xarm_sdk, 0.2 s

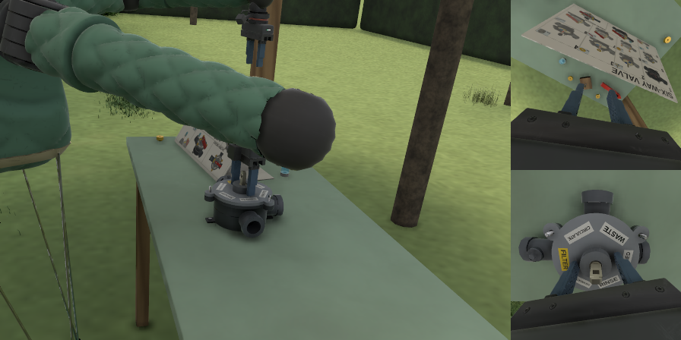R 528 -323 97, 0 0 -100, -8 -100 0, 65. L 810 31 343, 0 0 -100, 0 100 0, 43. Base. Camera -204 -1248 596, 60 72 -36, 79 -61 9
right.set_servo_cartesian([527.9, -323.3, 96.8, -180.0, 0.2, -4.6])
right.set_gripper_position(502)
left.set_servo_cartesian([810.3, 31.2, 342.7, -179.9, 0.0, 179.9])
left.set_gripper_position(334)
base.move(0.0, 0.0, 0.0)

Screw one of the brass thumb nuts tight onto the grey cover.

right.set_servo_cartesian([529.4, -323.0, 111.2, -179.9, 0.3, -4.1])
left.set_servo_cartesian([810.4, 31.3, 342.7, -180.0, 0.0, 179.9])
